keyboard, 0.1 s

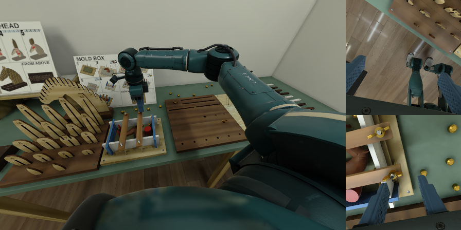R -148 340 427, 1 100 0, -19 0 98, 44. L -490 142 96, 0 100 0, 85 0 52, 110. Base. Head -31 43. Camera 440, 0 68 73, 100 0 0

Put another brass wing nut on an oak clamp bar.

R> d15 r6 s1 e3 z8
